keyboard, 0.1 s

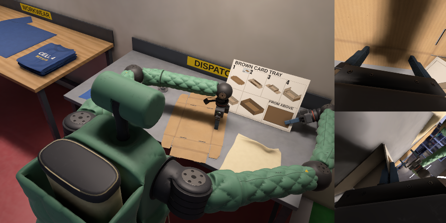R 681 1006 1085, -85 50 15, -43 -50 -75, 3. L 310 1038 1126, 0 100 0, 32 0 95, 110. Base. Camera 1054, 1 65 76, 100 -2 0

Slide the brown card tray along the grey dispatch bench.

R> x3
